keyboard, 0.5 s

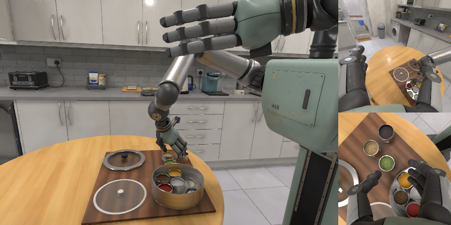R 28 374 745, 26 88 39, 84 0 -54, 61, tips 0 -40 145, 23 38 146, 0 39 147, -23 39 147. L 38 -39 376, -87 23 43, 44 0 90, 126, tips 0 76 145, 23 -74 147, 0 -74 147, -23 -74 147. Base. Camera 1249, 1 26 97, 100 -3 0

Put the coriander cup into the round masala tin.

R> a8 f11 w41 e20
